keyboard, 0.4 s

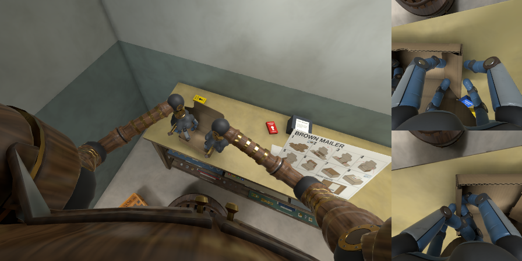R 118 882 380, 3 100 9, -22 -8 97, 0, tips 0 34 115, 21 0 179, 2 19 182, -13 -1 179. L -59 862 486, 12 99 2, -97 13 -22, 55, tips 0 37 179, 45 -4 181, 1 -37 179, -37 0 179. Base. Camera 917, 0 87 49, 100 0 0

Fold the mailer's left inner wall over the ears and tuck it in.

R> thumb 0 8 -15 index 4 4 2 ring -4 -4 4 L> a1 f17 s3 k1 j6 x1 index -10 3 -3 middle -3 1 1
